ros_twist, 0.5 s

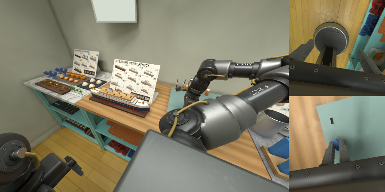R 71 -588 55, 16 2 -99, 16 -99 0, 13. L 316 -21 127, 0 0 -100, 0 -100 0, 110. Base. Head -63 35. Camera 89 -79 489, 37 -73 -58, -89 -45 0

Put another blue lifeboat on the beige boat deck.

right_twist: {linear: {x: 0.216, y: 0.013, z: 0.076}, angular: {x: 0.00, y: -0.01, z: -0.05}}
right_gripper: {position: 0.007}
left_twist: {linear: {x: 0.000, y: 0.000, z: 0.000}, angular: {x: 0.00, y: 0.00, z: 0.00}}
left_gripper: {position: 0.110}
cmd_vel: {linear: {x: 0.000, y: 0.000}, angular: {z: 0.000}}
head: {pan: 0.00, tilt: 0.00}
